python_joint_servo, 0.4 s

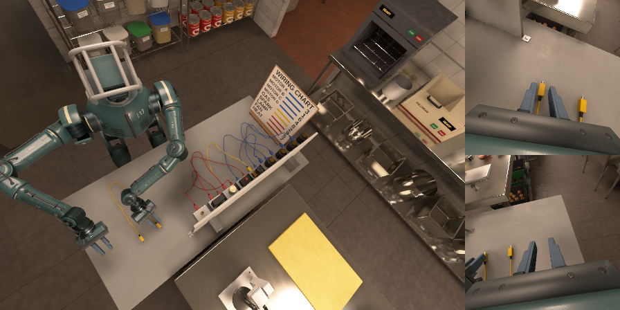R joints 117 59 -124 102 69 -37 44, 604 -291 120, 72 16 -68, 21 -98 0, 24. L joints 91 -12 -107 65 52 -86 107, 581 -70 38, 67 28 -68, 39 -92 0, 24. Torso joints 332. Base. Camera 781 0 1267, -27 34 -90, 47 86 19
right.servo_j([2.034, 1.035, -2.163, 1.784, 1.204, -0.642, 0.775])
right.gripper.move(0.024)
left.servo_j([1.592, -0.203, -1.872, 1.142, 0.911, -1.492, 1.867])
left.gripper.move(0.024)
torso.move(0.332)
base.move(0.000, 0.000, 0.000)

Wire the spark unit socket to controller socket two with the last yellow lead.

left.servo_j([1.546, -0.208, -1.897, 1.111, 0.872, -1.459, 1.880])
